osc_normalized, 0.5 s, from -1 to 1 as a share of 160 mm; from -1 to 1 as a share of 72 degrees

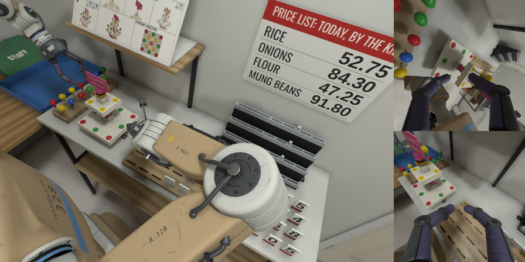R 412 4 1071, 45 62 -64, 81 -59 0, 17, tips 0 -17 146, 0 17 146. L 403 349 1057, 19 -62 -76, 62 -53 58, 35, tips 0 26 146, 0 -26 147. Base. Camera 118 -365 1617, 55 32 -77, 62 -78 12

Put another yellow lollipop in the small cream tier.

[0.000, 0.000, 0.000, 0.000, 0.000, 0.000, 0.73, 0.000, 0.000, 0.000, 0.000, 0.000, 0.000, -0.278, 0.521, -0.415, 0.206, -0.101, -0.006, 0.44, 0.000, 0.000, 0.000, 0.000, 0.000, 0.000, 0.000, 0.000, 0.000]
